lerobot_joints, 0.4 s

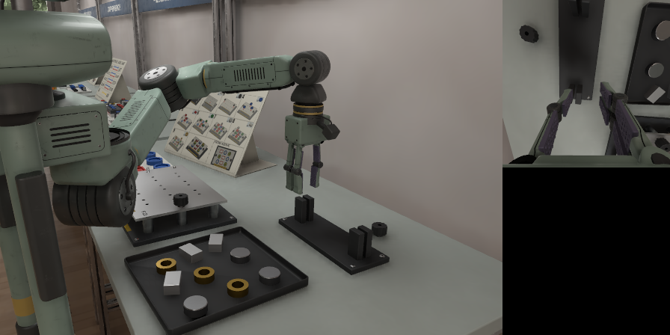R joints -46 111 74 108 64 98 29, 649 -95 985, -1 0 -100, -100 9 1, 46. Torso joints 613. Base. Camera 9 -705 1305, 59 74 -31, 78 -63 0
{"j1.pos": -46.3, "j2.pos": 111.1, "j3.pos": 74.3, "j4.pos": 108.1, "j5.pos": 64.4, "j6.pos": 97.8, "j7.pos": 28.6, "grip.pos": 38, "t1.pos": 613.2, "forward.pos": 0.0, "left.pos": 0.0, "turn_left.pos": 0.0}

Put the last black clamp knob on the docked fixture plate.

{"j1.pos": -29.3, "j2.pos": 111.5, "j3.pos": 81.6, "j4.pos": 89.1, "j5.pos": 68.5, "j6.pos": 98.1, "j7.pos": 32.2, "grip.pos": 39, "t1.pos": 612.3, "forward.pos": -0.2, "left.pos": 0.1, "turn_left.pos": 0.0}
